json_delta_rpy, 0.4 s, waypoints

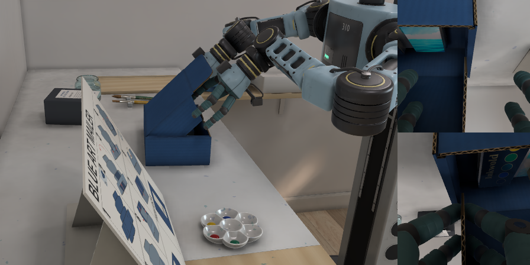R 524 -85 120, 72 0 -70, 6 100 6, 0, tips 19 -7 130, 19 5 130, -19 5 130, -19 -7 131. L 499 126 139, 72 -1 -69, 1 100 0, 93, tips 18 57 131, 19 -53 133, -19 -52 132, -19 52 133. Base. Camera 657 1097 486, -15 -91 -38, -99 14 5

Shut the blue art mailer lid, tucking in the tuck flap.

{"right": {"position": {"x": 0.1, "y": -0.2, "z": -0.1}, "rotation": {"roll": 0.1, "pitch": -0.3, "yaw": -0.1}, "thumb": {"thumb_x": 0.0, "thumb_y": 28.0, "thumb_z": -19.8}, "index": {"index_x": 0.0, "index_y": -40.1, "index_z": -37.3}, "middle": {"middle_x": 0.0, "middle_y": -39.2, "middle_z": -36.2}, "ring": {"ring_x": 0.0, "ring_y": 41.0, "ring_z": -37.0}}, "left": {"position": {"x": -26.4, "y": 57.7, "z": 21.1}, "rotation": {"roll": 0.9, "pitch": 4.0, "yaw": -0.6}, "grip": 1.00, "thumb": {"thumb_x": 0.0, "thumb_y": 10.0, "thumb_z": 0.0}, "index": {"index_x": 0.0, "index_y": -13.4, "index_z": -1.0}, "middle": {"middle_x": 0.0, "middle_y": -14.0, "middle_z": -1.1}, "ring": {"ring_x": 0.0, "ring_y": 13.9, "ring_z": -1.1}}, "base": {"forward": 0.0, "left": -0.1, "turn_left": 0.0}}
